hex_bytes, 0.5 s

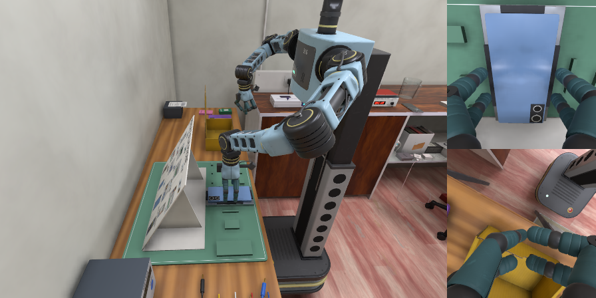R 131 536 1212, 12 99 8, 55 0 -84, 0, tips 1 0 133, 19 13 106, -19 13 105, -19 -12 105. L 33 630 694, 0 100 0, 5 0 -100, 81, tips 19 48 131, 19 -49 131, -19 -49 131, -19 48 131. Base. Camera 676, 1 54 84, 100 -2 0

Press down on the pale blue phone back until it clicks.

800800800800800800FFF8008008008008008008008008008008008008138087F380080080085280074980280089F80380089F803800728803800800800
